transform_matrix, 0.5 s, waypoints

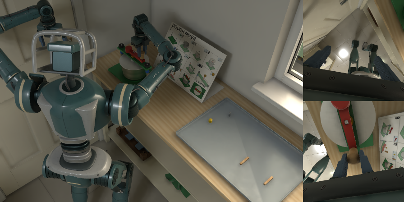R 541 -188 1036, 0 0 -100, 78 -62 0, 28. L 357 218 1177, 0 0 -100, 0 -100 0, 110. Base. Camera -893 -510 2203, 68 13 -73, 18 -98 -1
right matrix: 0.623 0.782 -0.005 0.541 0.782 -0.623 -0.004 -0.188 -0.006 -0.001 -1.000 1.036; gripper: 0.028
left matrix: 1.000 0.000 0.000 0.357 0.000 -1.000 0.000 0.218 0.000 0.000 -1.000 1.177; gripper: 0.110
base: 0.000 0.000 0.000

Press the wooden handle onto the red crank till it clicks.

right matrix: 0.624 0.781 -0.005 0.541 0.781 -0.624 -0.012 -0.188 -0.012 0.003 -1.000 1.022; gripper: 0.000
left matrix: 1.000 0.000 0.001 0.357 0.000 -1.000 0.000 0.218 0.001 0.000 -1.000 1.177
